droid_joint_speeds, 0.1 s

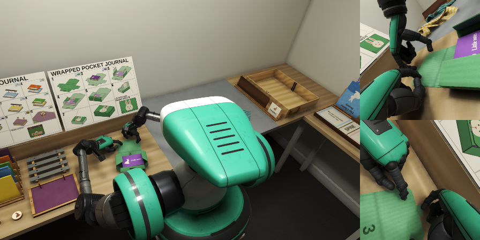R joints 68 8 -70 54 52 -61 17, 611 2 15, -18 -10 -98, 87 44 -21, 41, tips 15 8 117, 15 84 118, 6 44 74, -10 41 66, -21 39 60. L joints 40 20 -24 61 77 -60 -68, 600 122 -9, 13 -26 -96, -43 86 -29, 0, tips 33 -78 94, 29 -108 122, 5 -40 64, -10 -38 59, -22 -38 54. Torso joints 258. Base. Camera -315 336 1066, 61 -42 -67, -49 -87 10

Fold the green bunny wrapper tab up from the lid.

[0.06, -0.03, 0.03, -0.04, 0.03, -0.05, -0.04, 0.73, 0.000, 0.000, 0.000, 0.000, 0.000, 0.000, 0.000, 0.000, 0.000, 0.000, 0.000, 0.000, 0.000, 0.000, 0.000, 0.00, 0.00, 0.00, 0.01, 0.00, 0.00, 0.00, 1.00, 0.000, 0.000, 0.000, 0.000, 0.000, 0.000, 0.000, 0.000, 0.000, 0.000, 0.000, 0.000, 0.000, 0.000, 0.000, 0.000, 0.000, 0.000, 0.00]
